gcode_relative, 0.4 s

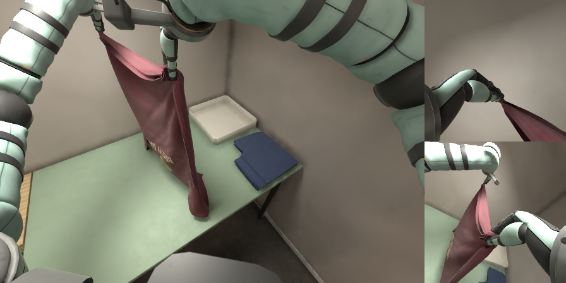R 383 141 587, 12 24 -96, 89 41 21, 0, tips 11 34 106, 19 44 106, 6 47 107. L 642 458 587, 37 30 -88, -77 -43 -47, 0, tips 10 -40 104, 18 -38 104, 3 -43 107. Base. Camera 80 15 729, 68 11 -73, 16 -99 0

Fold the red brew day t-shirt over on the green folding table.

T2 G91 G1 X0.0 Y0.0 Z0.0 A0.0 B0.0 C0.0 S0.3
